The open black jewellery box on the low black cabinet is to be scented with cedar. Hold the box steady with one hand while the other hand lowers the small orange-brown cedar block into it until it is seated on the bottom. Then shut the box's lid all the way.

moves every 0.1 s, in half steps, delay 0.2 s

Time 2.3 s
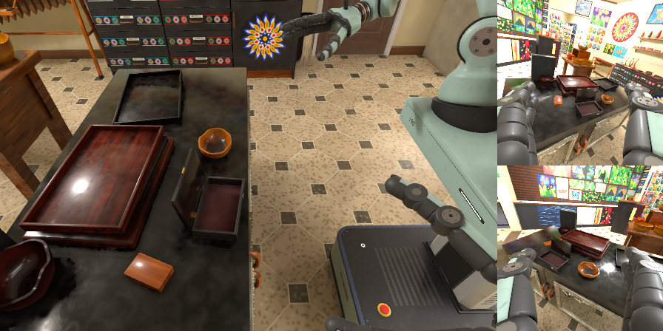C544 R539581460414526457455498589152t500408677i515590678m485590678e638483483 L537575292418512556550468580152t500592677i515409678m485409678e632490275

hold
R493506493502498500500t500504500i500497500m500497500 L488506505498500498500t500496500i500504500m500504500
R484514483506494499500t500507500i500493500m500493500 L471518511494500497500t500493500i500508500m500508500
R471528471510488497500t500509500i500490500m500490500 L448530521489500495500t500490500i500510500m500510500
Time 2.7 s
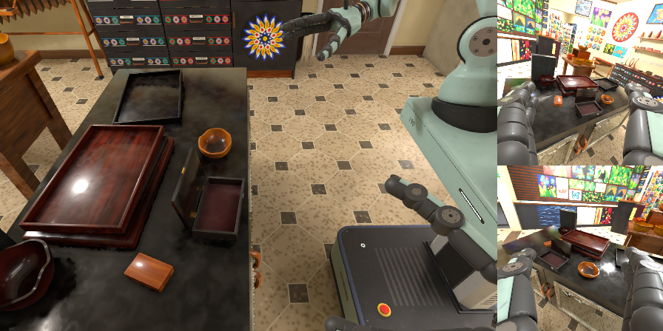C544 R539581460414526457455498589152t500408677i515590678m485590678e638483483 L537575292418512556550468580152t500592677i515410678m485410678e632490275

R462538459512482497500t500510500i500490500m500490500 L428540529487500493500t500490500i500510500m500510500
R455544452514480497500t500509500i500490500m500490500 L419548532485498489500t500491500i500510500m500510500
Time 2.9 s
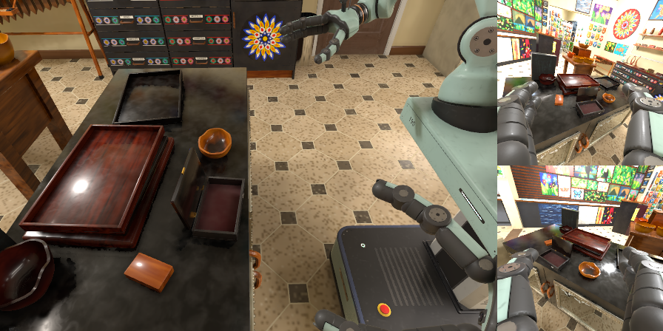C544 R537583457415528455452496588148t500414677i515584679m485584679e636484484 L533578294418515556550470581147t500586677i515416678m485416678e630490274

R451546448516480497500t500507499i500490499m500490499 L415550532483498490500t500493500i500510500m500510500
R451546446518480496500t500506499i500490499m500490499 L415550534481498490500t500494500i500510500m500510500
